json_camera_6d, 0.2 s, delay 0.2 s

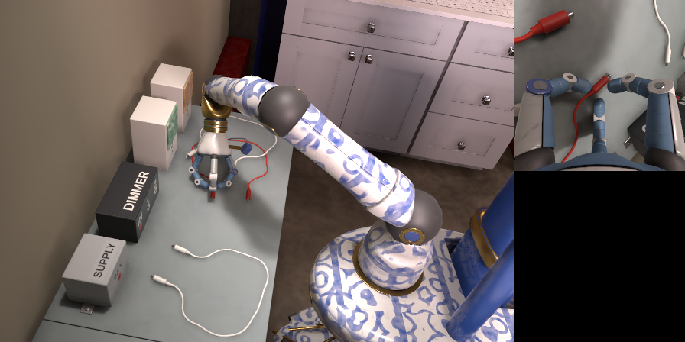R -113 47 1213, -6 98 17, -82 5 -57, 26, tips 0 -21 133, 18 10 132, -18 10 132. Base. Camera 904, 11 -71 -70
{"arm": {"position": [-0.113, 0.047, 1.213], "rotation": [0.573, 0.171, -0.801, -0.817, 0.047, -0.574], "gripper": 0.026, "thumb": [0.000, -0.021, 0.133], "index": [0.018, 0.010, 0.132], "middle": [-0.018, 0.010, 0.132]}, "base": [0.000, 0.000, 0.000]}

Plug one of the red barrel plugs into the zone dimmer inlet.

{"arm": {"position": [-0.114, 0.055, 1.219], "rotation": [0.573, 0.172, -0.801, -0.817, 0.048, -0.574], "gripper": 0.023, "thumb": [0.000, -0.018, 0.133], "index": [0.015, 0.009, 0.133], "middle": [-0.016, 0.009, 0.133]}, "base": [0.000, 0.000, 0.000]}
